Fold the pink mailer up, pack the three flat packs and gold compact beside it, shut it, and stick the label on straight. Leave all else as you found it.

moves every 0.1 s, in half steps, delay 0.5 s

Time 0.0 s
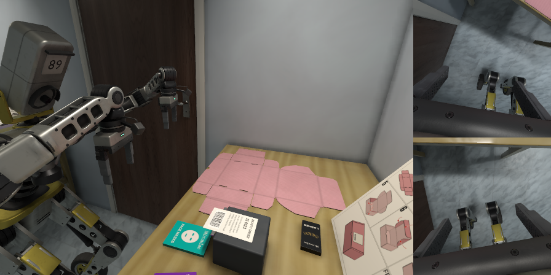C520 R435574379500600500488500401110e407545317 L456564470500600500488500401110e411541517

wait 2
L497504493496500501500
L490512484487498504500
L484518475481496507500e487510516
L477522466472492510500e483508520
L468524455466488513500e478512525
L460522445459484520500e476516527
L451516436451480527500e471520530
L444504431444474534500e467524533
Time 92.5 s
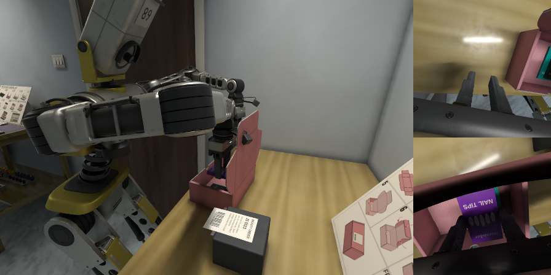C520 R511586399500600500453500412053e492517331 L531576462507598482456486411024e473516519

R500516500
R500504500500500500515
R500498500500500500511
hold
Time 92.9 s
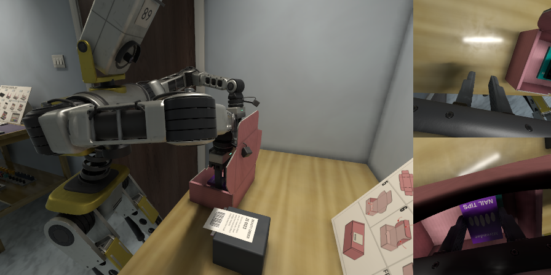C520 R511596399500600500453500412053e493522332 L531576462507598482456486411024e473516519

R500500500
hold
hold
R500456500
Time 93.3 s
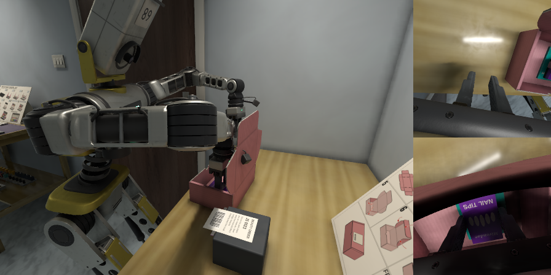C520 R511601399500600500453500412064e493524333 L531576462507598482456486411024e473516519

R499412496500502500500
R482408475500512500500
R461434448500524500504
R445464421500536500500
R436488403500544500504e450478403
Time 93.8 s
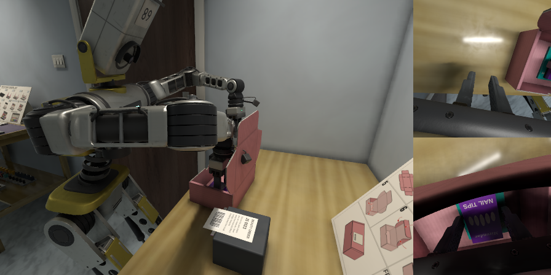C520 R511601399500600500453500412064e493524333 L531576462507598482456486411024e473516519

R429500396500548502500e439486398
R433502393500550502500e428494400
R456502388500552502500e416504398
R481502382500552502503e407514405
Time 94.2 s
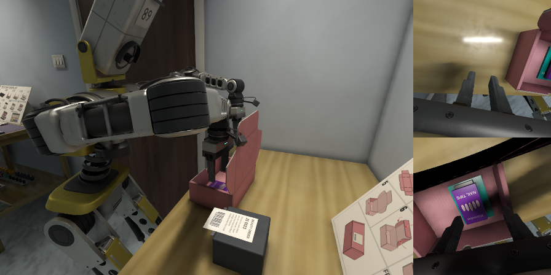C520 R506583391501600500443501418068e489515325 L531576462507598481456486411024e473516519

R512502378500552502500e410518424
R538502380498550502500e422522440
R552502384498548500500e436522456
R554502385498548500503e446520468
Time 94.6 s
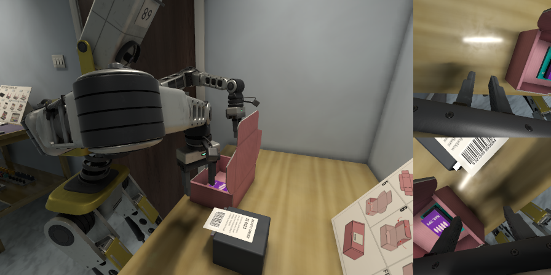C520 R492583369501600500418501443071e477511303 L531576462507598481456486411024e473516519

R554500383498548500500e457514477
R552500382498548502500
R554500383500548500500
R552504384500548500500
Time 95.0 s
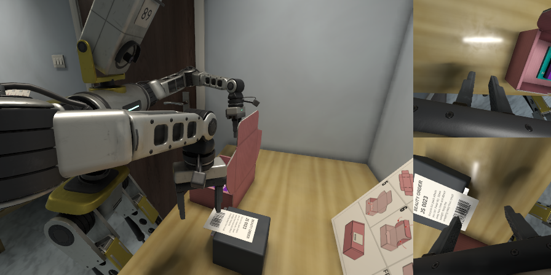C520 R497583344500600500403500477074e458515286 L531576462507598481456486411024e473516519

R552512386498546500500
R548524394498542500503
R535552428498528500500
R517574466498514500500e519512507
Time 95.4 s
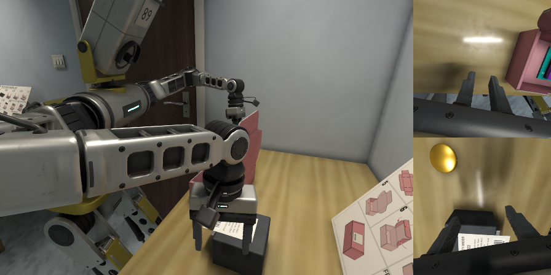C520 R508583319500600500401500513077e448519280 L531576462507598481456486411024e473516519

R506556489e512508504
hold
hold
hold
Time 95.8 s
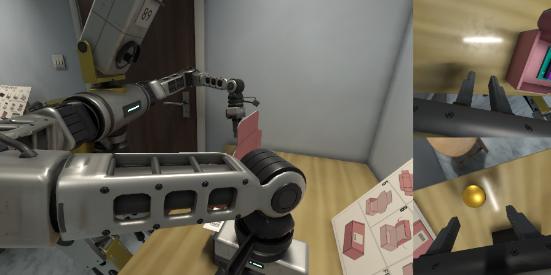C520 R518586296500600501410499544080e448521280 L531576462507598482456486411024e473516519

hold
hold
R502532500
R502560500
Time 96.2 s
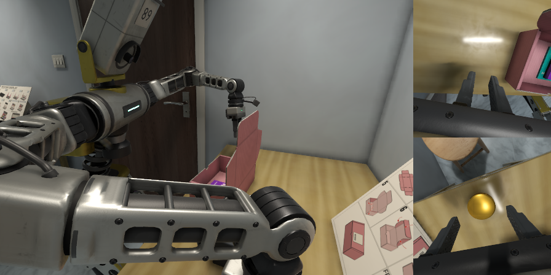C520 R519595294500600500412500547080e451523281 L531576462507598482456486411024e473516519

R500560500
R500540500
R500520500
hold
hold
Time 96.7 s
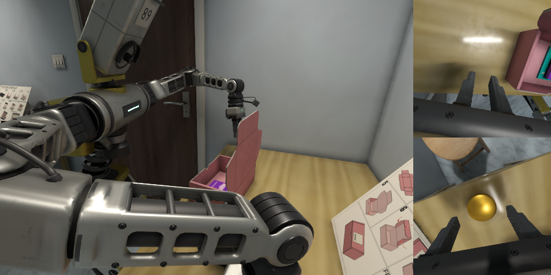C520 R520600294500600500411500546080e451524281 L531576462507598482456486411024e473516519

R500500500500500500469
hold
hold
hold
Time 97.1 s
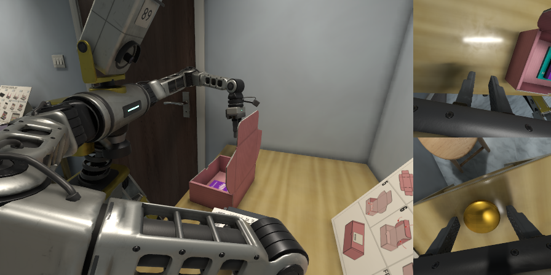C520 R520607294500600500411500546080e453527282 L531576462507598482456486411024e473516519

hold
R500500500500500500492
hold
hold
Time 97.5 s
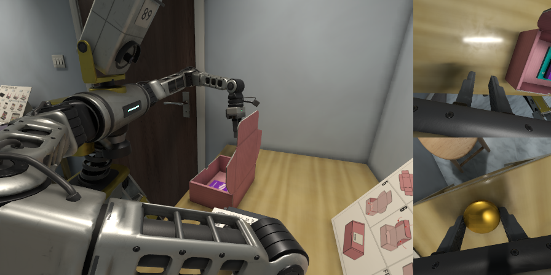C520 R520607294500600500411500546057e453527282 L531576462507598482456486411024e473516519

R500454500
R500408500
R497388508
R491400521
R475430557e484472498
R458462593
R446486613
R446496619
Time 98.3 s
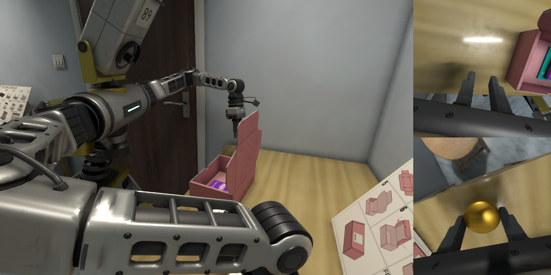C520 R520598294500600500411500546057e451525281 L531576462507598482456486411024e473516519

R445500623
R445502623e532482517
R445502623e543474525
R445502623
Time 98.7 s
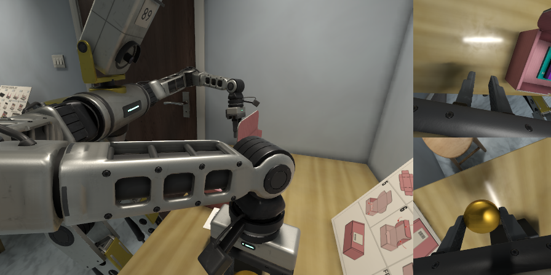C520 R515582305500600500411500546057e448519280 L531576462507598482456486411024e473516519

R449502626
R459502627
R485502627
R515504628e595478605
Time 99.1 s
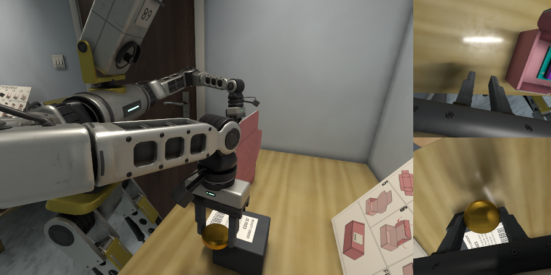C520 R504581328500600499411501546057e451517282 L531576462507598482456486411024e473516519

R546504624
R563502621
R569500618
R571502618
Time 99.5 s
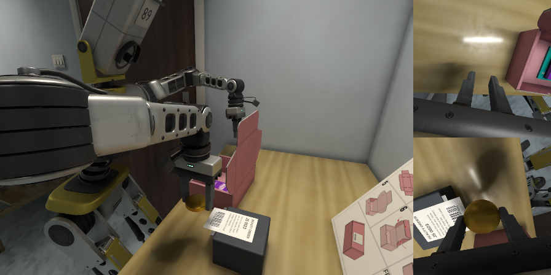C520 R492582357500600499411501546057e466512292 L531576462507598482456487411024e473516519

R571502618
R570504616
R563516605
R552526587
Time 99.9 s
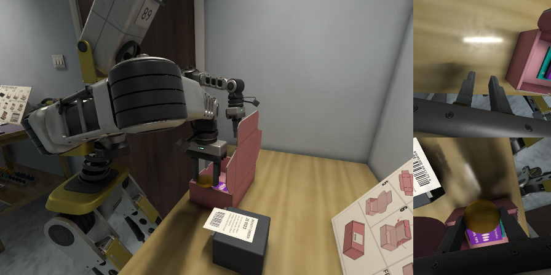C520 R499582383499600499411500547057e484509315 L531576462507598482456487411024e473516519

R531520551
R513508518
hold
hold
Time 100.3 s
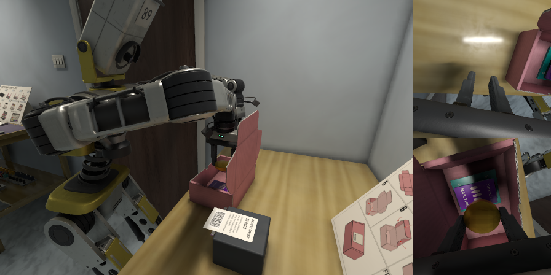C520 R514582407499600499412500547057e493513340 L531576462507598482456487411024e473516519

hold
hold
R500534500
R500568500
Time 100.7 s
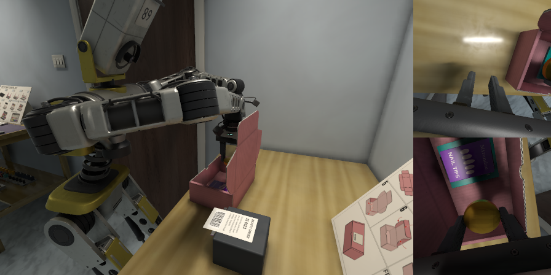C520 R520586419500600500411500547057e494518354 L531576462507598482456486411024e473516519

R500582502
R502576500500502498500
R500558500
R500536500
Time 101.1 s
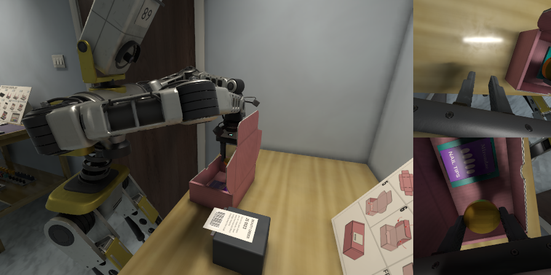C520 R521586419500600500411500547057e494518353 L531576462507598482456486411024e473516519

R500514500
R500504500500500500514
R500500500500500500510
hold
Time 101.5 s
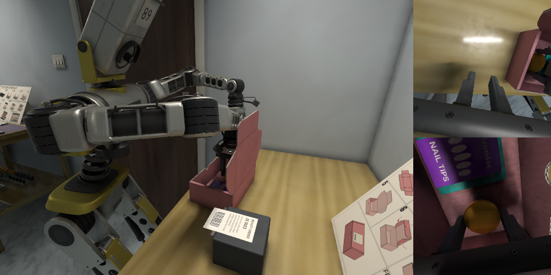C520 R521603419500600500412500547057e495526355 L531576462507598482456486411024e473516519

hold
hold
hold
R500452500e498464498 L485458480502494502500
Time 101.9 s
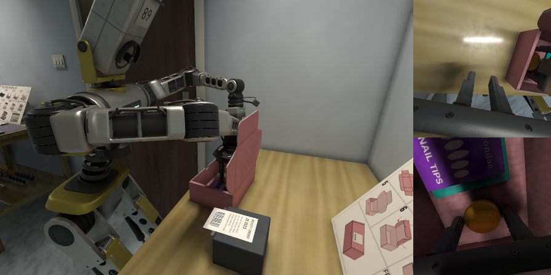C520 R521606419500600500412500547071e495529356 L531576462507598482456486411024e473516519

R500404500500498500500 L468414459502486502500
R493382491500490500500 L459394449502482500500e498452486
R481392477498478500500 L459398451502480502500e499446482
R463414448499454496500 L461400452502480502500
R445438423499430494500 L459400449502482502500
R436450412497418493500 L459398449504482503500
